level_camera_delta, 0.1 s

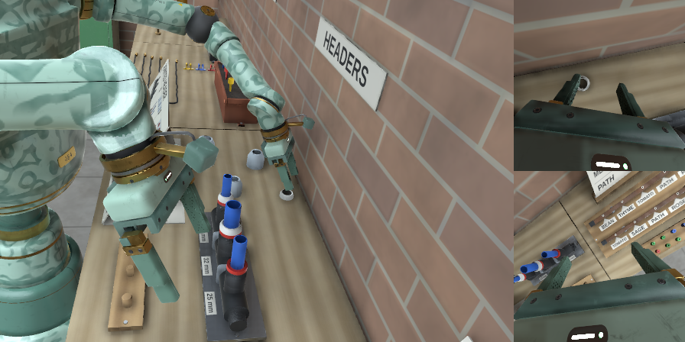R -41 367 372, 42 90 -9, -20 -1 -98, 110. L 164 598 918, 43 89 -12, -25 -1 -97, 67. Base. Camera 672, 7 54 84, 99 -12 0

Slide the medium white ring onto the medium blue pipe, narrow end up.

R500500500 L507532531500494500500 B500500500
